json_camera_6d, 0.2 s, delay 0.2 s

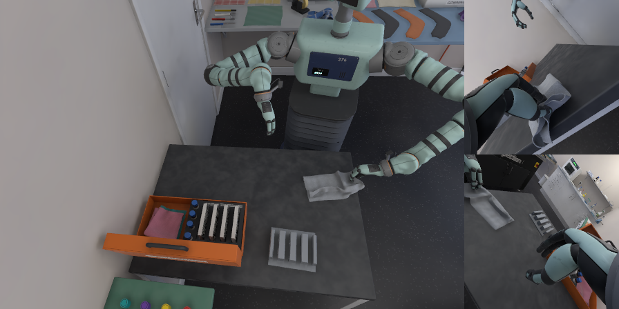R 144 -106 1045, 8 59 80, 16 79 -59, 36, tips 13 15 104, 18 63 105, 3 64 105. L 499 97 1101, -33 55 76, 94 19 27, 0, tips 12 -32 105, 17 -43 106, 2 -40 105. Base. Camera 1010, -8 -59 -80
{"right": {"position": [0.144, -0.106, 1.045], "rotation": [0.984, -0.174, 0.033, 0.160, 0.789, -0.594], "gripper": 0.036, "thumb": [0.013, 0.015, 0.104], "index": [0.018, 0.063, 0.105], "middle": [0.003, 0.064, 0.105]}, "left": {"position": [0.499, 0.097, 1.101], "rotation": [-0.003, -0.810, 0.587, 0.943, 0.193, 0.271], "gripper": 0.000, "thumb": [0.012, -0.032, 0.105], "index": [0.017, -0.043, 0.106], "middle": [0.002, -0.040, 0.105]}, "base": [0.000, 0.000, 0.000]}

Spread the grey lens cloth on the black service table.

{"right": {"position": [0.144, -0.106, 1.045], "rotation": [0.984, -0.174, 0.034, 0.160, 0.789, -0.594], "gripper": 0.036, "thumb": [0.013, 0.015, 0.104], "index": [0.018, 0.063, 0.105], "middle": [0.004, 0.064, 0.105]}, "left": {"position": [0.502, 0.094, 1.095], "rotation": [-0.002, -0.810, 0.587, 0.942, 0.195, 0.273], "gripper": 0.032, "thumb": [0.013, -0.017, 0.104], "index": [0.018, -0.062, 0.105], "middle": [0.003, -0.061, 0.106]}, "base": [0.000, 0.000, 0.000]}
